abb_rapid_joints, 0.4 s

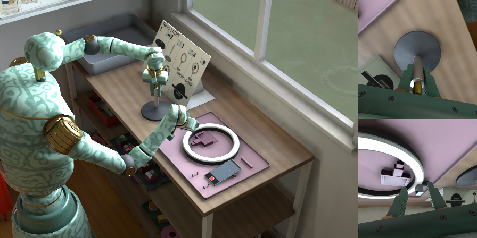R joints 49 6 -3 91 68 -120 16, 644 -187 886, 46 34 -82, -59 81 0, 42. L joints 108 8 -106 53 -106 98 -121, 631 80 910, 0 0 -100, -71 70 0, 21. Torso joints 251. Base. Camera -226 -1600 2328, 39 66 -64, 86 -51 0
T_ROB_R: MoveAbsJ [49.1,6.0,-3.4,91.3,67.5,-120.1,16.3], vmax, fine, tool0;
T_ROB_R: g_MoveTo 42.0;
T_ROB_L: MoveAbsJ [107.6,7.9,-105.8,53.4,-106.2,97.9,-120.8], vmax, fine, tool0;
T_ROB_L: g_MoveTo 21.3;
Set_torso [250.7];
Set_base [0.0,0.0,0.0];

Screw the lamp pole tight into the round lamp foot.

T_ROB_L: MoveAbsJ [107.8,7.5,-106.5,53.7,-106.3,97.5,-125.4], vmax, fine, tool0;
T_ROB_L: g_MoveTo 0.0;
Set_base [-0.1,0.1,0.0];
